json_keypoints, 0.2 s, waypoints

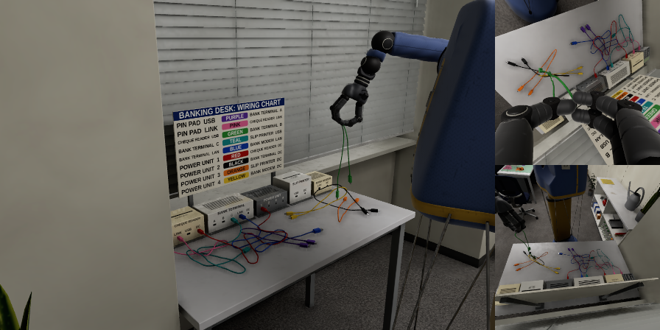R 503 -527 404, 37 21 -91, 72 55 42, 0, tips 0 -14 158, 15 2 159, -15 1 159. Camera 118 1081 721, 44 -85 -29, -89 -45 -2
{"arm": {"points": [459.0, -552.0, 513.1, 496.0, -532.3, 400.2, 510.3, -521.2, 408.7], "thumb": [0.0, -14.1, 157.7], "index": [15.2, 1.8, 159.5], "middle": [-15.2, 1.5, 159.3]}}

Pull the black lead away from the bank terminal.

{"arm": {"points": [472.9, -525.0, 501.4, 509.6, -505.4, 388.4, 524.0, -494.3, 396.8], "thumb": [0.0, -11.2, 156.3], "index": [15.2, -0.3, 157.7], "middle": [-15.2, -1.1, 157.8]}}
